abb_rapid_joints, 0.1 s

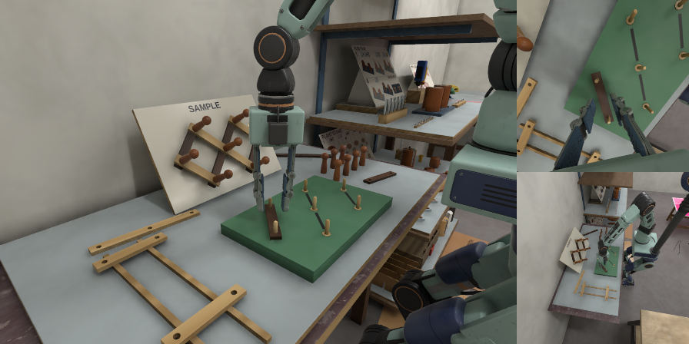R joints -58 33 -21 115 19 35 69, 364 285 806, 1 0 -100, -70 -71 -1, 36. Torso joints 291. Base. Camera 25 705 1073, 63 -69 -36, -74 -67 0
MoveAbsJ [-58.1,32.5,-21.1,115.3,19.4,35.2,68.9], vmax, fine, tool0;
g_MoveTo 36.1;
Set_torso [290.9];
Set_base [0.0,0.0,0.0];

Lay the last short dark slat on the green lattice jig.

MoveAbsJ [-58.6,26.7,-24.4,118.9,17.5,37.5,71.3], vmax, fine, tool0;
Set_base [0.1,0.0,0.0];
